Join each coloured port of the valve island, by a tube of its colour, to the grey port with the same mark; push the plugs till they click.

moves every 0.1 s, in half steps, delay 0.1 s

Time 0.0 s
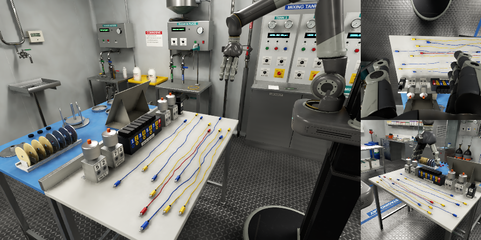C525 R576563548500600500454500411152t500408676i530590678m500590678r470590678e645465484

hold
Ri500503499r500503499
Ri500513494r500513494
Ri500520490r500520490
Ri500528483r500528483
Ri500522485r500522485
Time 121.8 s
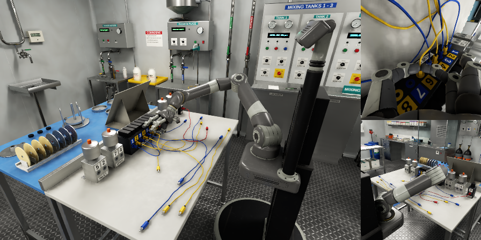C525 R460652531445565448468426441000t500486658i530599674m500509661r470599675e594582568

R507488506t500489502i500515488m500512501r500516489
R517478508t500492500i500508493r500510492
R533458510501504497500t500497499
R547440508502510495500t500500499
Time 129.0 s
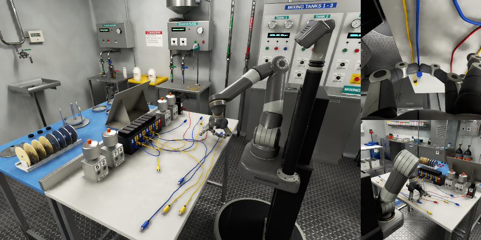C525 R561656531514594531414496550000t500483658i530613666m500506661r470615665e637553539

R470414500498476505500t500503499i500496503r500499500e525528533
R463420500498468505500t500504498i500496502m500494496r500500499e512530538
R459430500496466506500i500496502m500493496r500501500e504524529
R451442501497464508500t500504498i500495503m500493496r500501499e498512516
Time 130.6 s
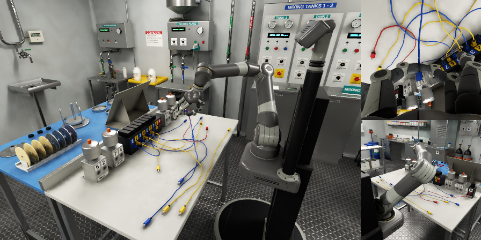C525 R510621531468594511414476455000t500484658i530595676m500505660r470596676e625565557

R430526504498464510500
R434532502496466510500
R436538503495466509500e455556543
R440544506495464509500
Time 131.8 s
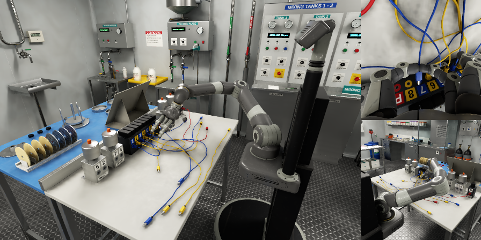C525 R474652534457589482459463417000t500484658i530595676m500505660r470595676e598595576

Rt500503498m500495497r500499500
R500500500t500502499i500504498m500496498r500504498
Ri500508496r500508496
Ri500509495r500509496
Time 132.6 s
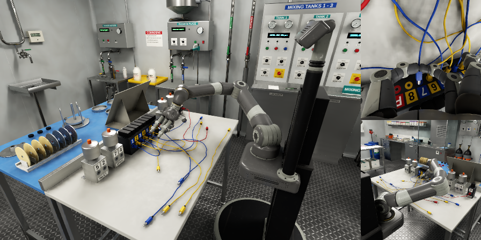C525 R473653535457588482459463417000t500484658i530605671m500505661r470605671e597596576

R500496500488498503500
R499498503482496503500
R500500504474494505500
R500500504467492505500
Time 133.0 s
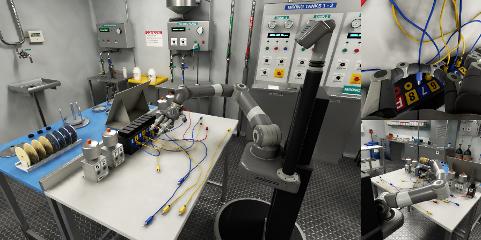C525 R473652535456585471461453421000t500484658i530606670m500505661r470606670e599601578

R500500504466494506500i500501500r500501500e508578523
R499500503466494506500m500495497
R499500503469494504500i500500501m500496498
R501500502474494505500
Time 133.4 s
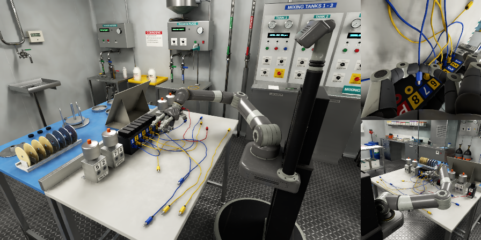C525 R473652535454572448468432434000t500484658i530607670m500505661r470607670e601617583

R500500500480496504500i500499500
R499500503487498501500
R500500500494498501500
hold
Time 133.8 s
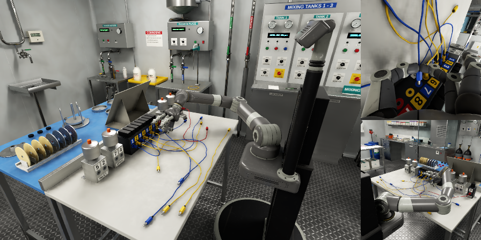C525 R473651535455564438471424442000t500484658i530606670m500505661r470607670e601626584

hold
R496502500499498498500
R490506498498496494500
R484508498496496491500
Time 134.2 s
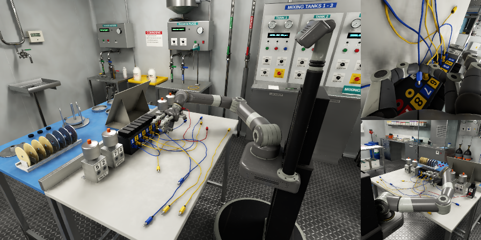C525 R472652535456564437471423443000t500484658i530606670m500505661r470607670e600626584

R480508500495494489500
R479504502497496493500
R480502504498498496500
R485500506
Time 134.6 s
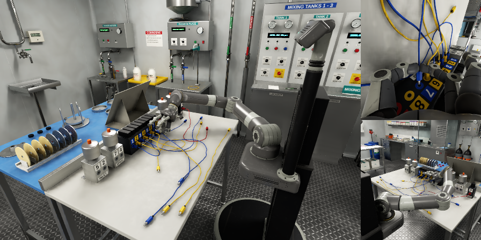C525 R468653535462565434468424444000t500484658i530606670m500505661r470607670e593625582

R487502505
R491502504e490508498
R493500503
R495500504
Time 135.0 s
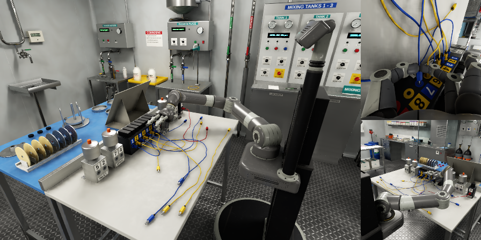C525 R466654536463565433468424444000t500484658i530606670m500505661r470607670e589625581

R497498503t500503498i500500501m500495497r500499500
Ri500498502m500494496r500497501
Rt500504498i500494504m500493496r500495503
R497498503501502502500t500505497i500493504m500492495r500493504
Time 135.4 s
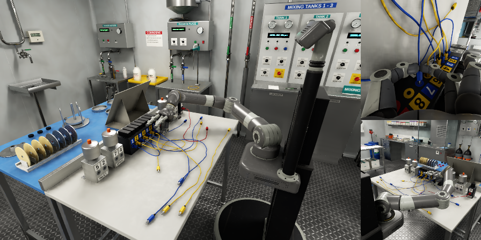C525 R466653536463565433468424444000t500484658i530606671m500505661r470605671e589626581

R498496505504506505500i500494503r500493504
R498496510508512509500i500495502r500494503
R498494512510514513500i500496502r500496502
R497494514510514513500i500496502r500497501
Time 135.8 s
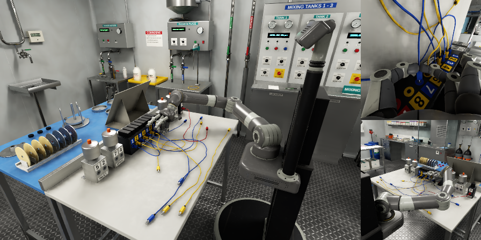C525 R466653537456565438468425443000t500484658i530598675m500505661r470598675e592625582

R496494515509516511500
R496494515509514511500
R491496515506508508500t500506497m500490494r500499500
R486500513502504504500
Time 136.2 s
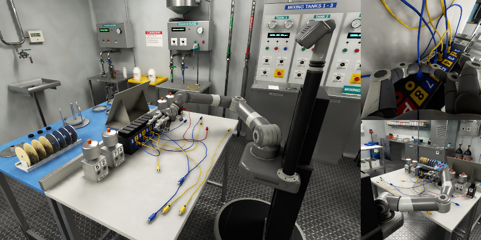C525 R465652539446565447468426441000t500484658i530595676m500507662r470595676e599625584

R481500512
R480500515
R481500517
hold
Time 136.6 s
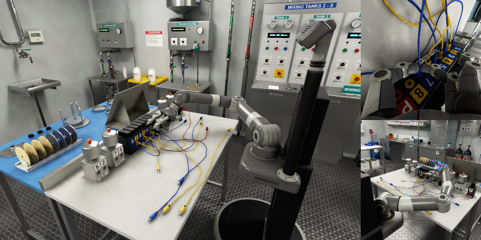C525 R464652539445565447468425442000t500484658i530595676m500507662r470594676e599625584

hold
hold
R492502506t500505497i500502499m500492494r500503499
R496500502t500499499i500514492m500501497r500515493
R498500501t500493500i500522487m500512498r500518490
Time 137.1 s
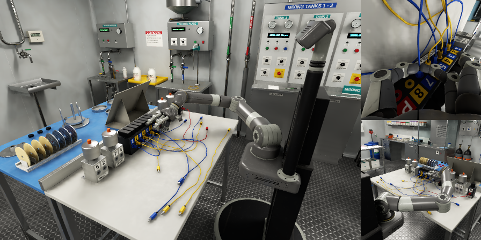C525 R464652539445565448468426441000t500484658i530596676m500507661r470596676e599625584

R501498502t500491501i500521486m500515499r500521487
R509490505t500491501i500516489m500514500r500516489e505504502
R517478508t500493501i500510492r500513490
R527456497500498500500t500498500m500503500
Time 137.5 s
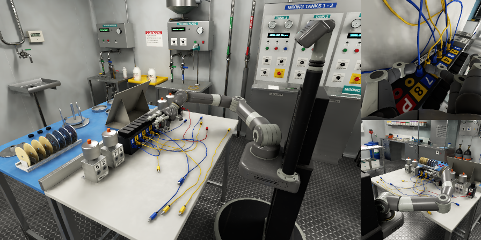C525 R465650540444565448468426441022t500476658i530620660m500521660r470620661e600625584

R536438478503494501500
R540436450507488501500t500501500
R538442427510482504500i500501499e504464494
R534454412513476505500e492470492
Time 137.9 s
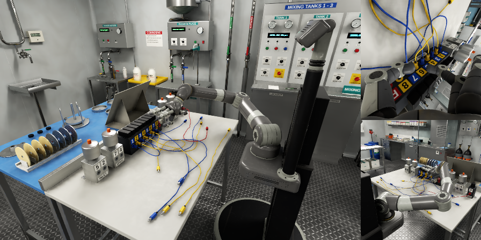C525 R473638533447566447473428437024t500475658i530624658m500523660r470624657e604618584

R530462407516470506500e481470491
R526470404517468508500
R526478402517468508500
R528482401518466507500
